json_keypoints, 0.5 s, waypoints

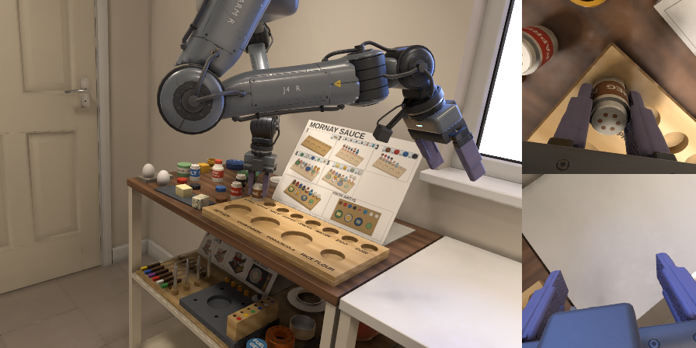R 372 -262 294, 61 -4 -79, 5 -100 9, 94. L 134 282 51, 0 0 -100, 89 -45 0, 35. Base. Camera -137 -888 453, 22 94 -27, 98 -20 9
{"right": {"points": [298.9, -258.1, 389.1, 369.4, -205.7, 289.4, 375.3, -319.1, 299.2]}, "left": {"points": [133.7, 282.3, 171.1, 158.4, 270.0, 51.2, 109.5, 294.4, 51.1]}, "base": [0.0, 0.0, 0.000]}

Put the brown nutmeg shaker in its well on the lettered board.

{"right": {"points": [299.1, -258.1, 389.2, 369.6, -205.7, 289.5, 375.4, -319.1, 299.2]}, "left": {"points": [133.9, 282.0, 167.5, 163.6, 267.2, 47.6, 104.8, 296.5, 47.4]}, "base": [0.0, -0.1, 0.000]}
